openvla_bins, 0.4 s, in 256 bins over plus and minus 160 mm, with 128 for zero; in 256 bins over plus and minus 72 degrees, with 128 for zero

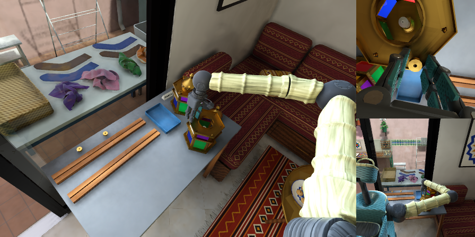R 75 -16 1006, -13 63 77, -75 44 -49, 33. Base. Camera 948, 13 -62 -77

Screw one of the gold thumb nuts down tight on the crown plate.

128 128 128 132 109 105 76 128 128 128
